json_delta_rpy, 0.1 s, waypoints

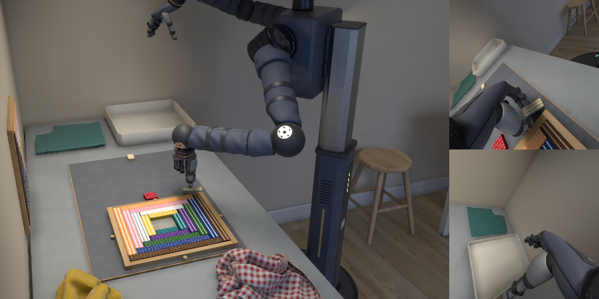R 622 4 430, 0 0 -100, 100 0 0, 96, tips 15 -12 123, 21 106 124, 4 106 125, -13 107 122, -28 104 102. L 252 395 57, -2 3 -100, -52 85 4, 27, tips 15 -26 124, 23 -68 125, 6 -68 125, -10 -40 66, -22 -39 60. Base. Camera -517 1609 804, 43 -81 -40, -88 -47 1

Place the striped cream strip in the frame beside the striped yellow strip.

{"right": {"position": {"x": 0.2, "y": -0.1, "z": -0.5}}, "left": {"position": {"x": 4.9, "y": -13.3, "z": -4.0}, "rotation": {"roll": -1.5, "pitch": -1.3, "yaw": -1.0}, "grip": 0.27, "thumb": {"thumb_x": 0.1, "thumb_y": 0.6, "thumb_z": 0.5}, "index": {"index_x": 0.0, "index_y": 0.1, "index_z": 0.0}, "middle": {"middle_x": 0.0, "middle_y": 0.2, "middle_z": -0.1}, "ring": {"ring_x": -0.1, "ring_y": -0.8, "ring_z": -0.5}, "little": {"little_x": 0.2, "little_y": 0.0, "little_z": 0.1}}, "base": {"forward": 0.0, "left": 0.1, "turn_left": 0.0}}
